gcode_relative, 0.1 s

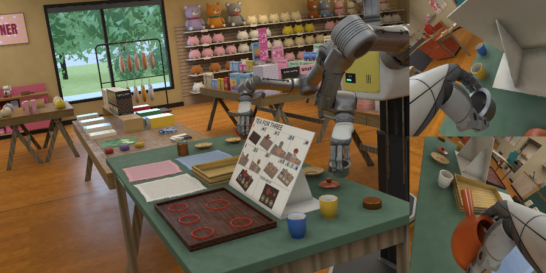R 379 -539 121, 1 -1 -100, 65 76 0, 104, tips 8 -14 131, 25 114 134, 7 112 136, -11 108 132. L 415 219 119, 0 0 -100, -71 -71 0, 61, tips 12 -14 134, 26 -89 136, 7 -91 135, -11 -43 66. Base. Camera 1345 1420 593, -34 -92 -21, -92 37 -11

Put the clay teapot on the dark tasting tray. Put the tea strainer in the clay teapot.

T1 G91 G1 X10.8 Y9.2 Z4.6 A0.1 B-0.1 C-0.7 S96.3
T2 G91 G1 X-0.1 Y2.5 Z13.1 A0.0 B0.0 C0.0 S45.6
T2 M100 (thumb) 0.0 -1.0 -0.6
T2 M100 (ring) 0.0 -1.0 -1.1
